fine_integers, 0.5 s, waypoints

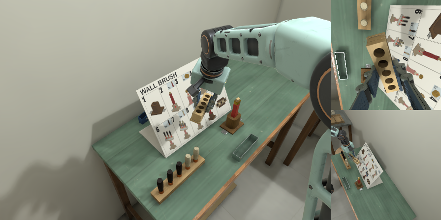R 479 -235 238, 22 -17 -96, 92 35 15, 31. Base. Camera 139 224 751, 56 -47 -69, -68 -73 -5
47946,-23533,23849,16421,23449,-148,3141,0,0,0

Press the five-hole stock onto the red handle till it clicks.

45923,-38110,21575,19531,21145,-2654,1975,-2,-11,0
